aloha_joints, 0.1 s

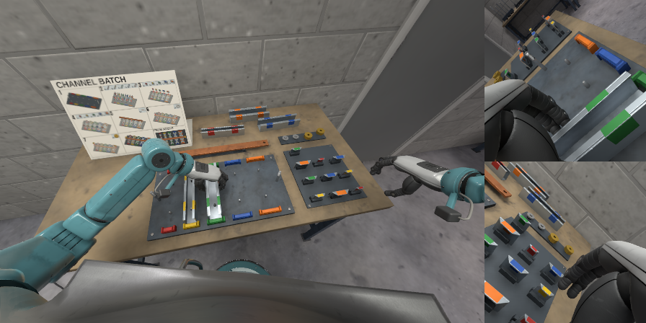R joints -9 42 28 130 57 -76 -4, 400 -380 136, 13 3 -99, 95 26 14, 50, tips 15 14 124, 21 79 125, 4 79 125. L joints 23 34 -30 118 59 -78 -31, 389 129 39, 1 0 -100, -28 96 0, 39, tips 15 -19 124, 21 -73 125, 4 -73 126. Torso joints 308. Base. Head 5 54. Camera 141 6 548, 58 5 -81, 8 -100 0
[0.398, 0.597, -0.516, 2.054, 1.026, -1.355, -0.548, 0.41, 0.015, -0.019, 0.124, 0.021, -0.073, 0.125, 0.004, -0.073, 0.126, -0.149, 0.727, 0.495, 2.273, 0.996, -1.329, -0.076, 0.52, 0.015, 0.014, 0.124, 0.021, 0.079, 0.125, 0.004, 0.079, 0.125, 0.308, 0.000, 0.000, 0.000, 0.082, 0.944]

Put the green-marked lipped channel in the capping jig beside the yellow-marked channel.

[0.403, 0.598, -0.517, 2.052, 1.034, -1.359, -0.554, 0.43, 0.015, -0.017, 0.125, 0.021, -0.075, 0.126, 0.004, -0.075, 0.126, -0.149, 0.726, 0.495, 2.273, 0.996, -1.328, -0.077, 0.52, 0.015, 0.015, 0.124, 0.021, 0.079, 0.125, 0.004, 0.079, 0.125, 0.308, 0.000, 0.000, 0.000, 0.082, 0.944]
